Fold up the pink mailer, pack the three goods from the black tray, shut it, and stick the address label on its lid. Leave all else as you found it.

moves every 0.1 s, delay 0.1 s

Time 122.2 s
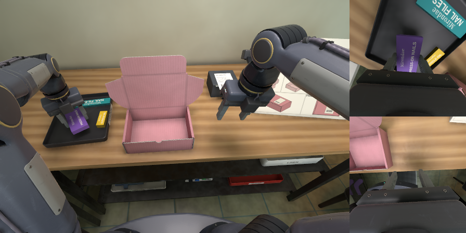C549 R541594334490599513599509508060e581536255 L407624352500600500581500559057e435538284

L504474497500503500500
L511452494500506500500
L528454485501509500500
L545472476500511500500
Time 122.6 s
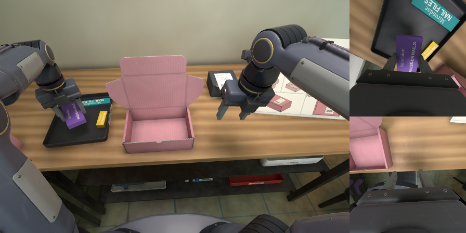C549 R541594333490599513599509508060e581536255 L410612351500600500584500555057e434537279

L556483471500512500500
L559489472500512500500
L562493478500513500500
L564495488499513500500
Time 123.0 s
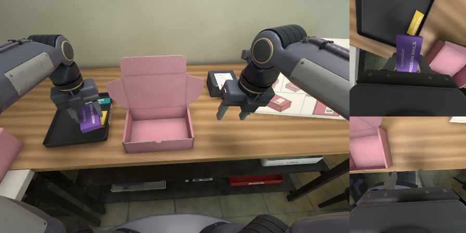C549 R541594334490599513599509508060e581536255 L433605340500600501592500540057e432533264

L566497499499513500500e521498507
L567498506500513500500
L566499510500513500500
L566499511500512499500
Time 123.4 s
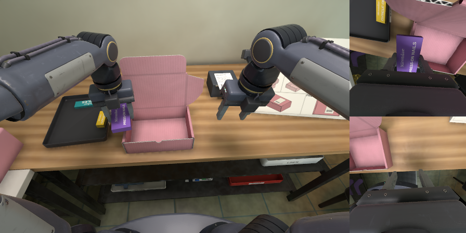C549 R541594334490599513599509508060e580536255 L460604341499600500598501522057e439532265

L564500511500510499500
L561503510500507499500
L555518509
L541536507
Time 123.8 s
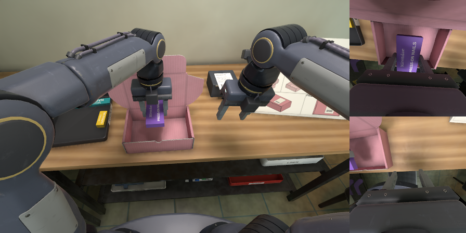C549 R541594334490599513599509508060e580536255 L486605346500600500600500509057e453533274

L521551503
L507559501e518508514
L499547499
L498529499
